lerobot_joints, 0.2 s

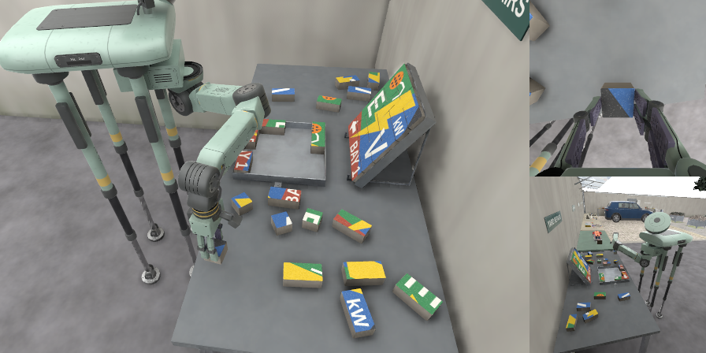R joints 46 110 92 73 71 93 -95, 293 -598 99, 0 0 -100, -41 -91 0, 51. Torso joints 570. Base. Camera 373 -1123 858, 8 70 -71, 99 -13 -2
{"j1.pos": 45.8, "j2.pos": 110.0, "j3.pos": 92.4, "j4.pos": 73.0, "j5.pos": 70.5, "j6.pos": 93.5, "j7.pos": -94.6, "grip.pos": 42, "t1.pos": 570.2, "forward.pos": 0.0, "left.pos": 0.0, "turn_left.pos": 0.0}

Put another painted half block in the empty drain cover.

{"j1.pos": 39.4, "j2.pos": 110.4, "j3.pos": 89.2, "j4.pos": 78.3, "j5.pos": 70.5, "j6.pos": 94.6, "j7.pos": -79.8, "grip.pos": 36, "t1.pos": 570.2, "forward.pos": 0.0, "left.pos": 0.0, "turn_left.pos": 0.0}
